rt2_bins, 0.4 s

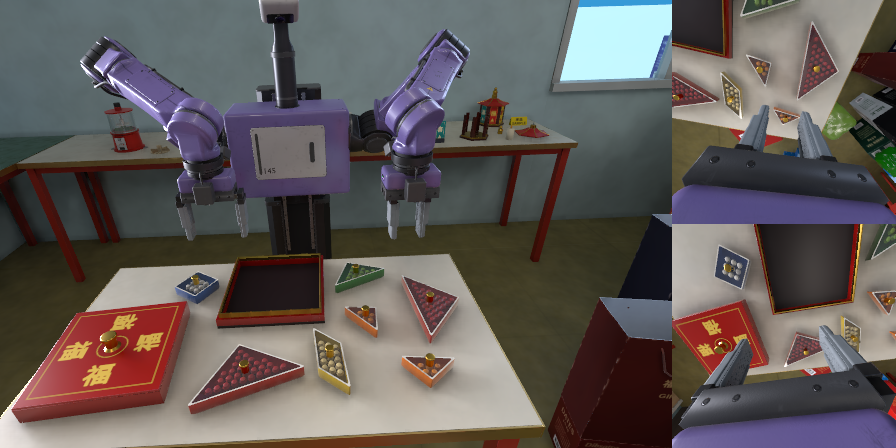R 471 -134 243, 0 0 -100, 0 100 0, 94. L 531 233 254, 0 0 -100, 0 100 0, 42. Base. Camera 1137 66 606, -88 5 -48, 7 100 -3

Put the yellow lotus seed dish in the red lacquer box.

0 191 121 79 128 128 128 0 156 75 71 128 128 128 142 128 128 128
